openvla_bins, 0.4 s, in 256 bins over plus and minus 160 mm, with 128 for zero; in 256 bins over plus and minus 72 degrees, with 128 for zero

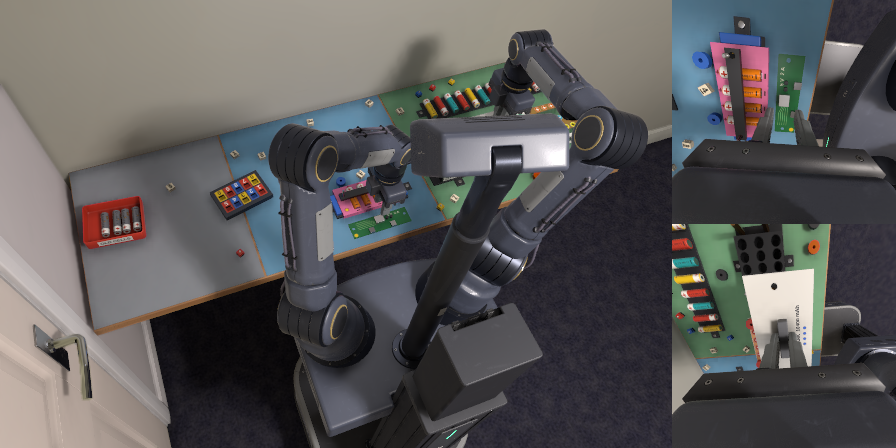R 393 -250 1339, -4 51 86, 35 81 -47, 13. L 112 -48 1347, -4 51 86, 35 81 -47, 29. Base. Camera 1202, 4 -51 -86

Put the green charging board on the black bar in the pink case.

128 128 128 128 128 128 1 126 148 160 128 127 127 67 128 128 128
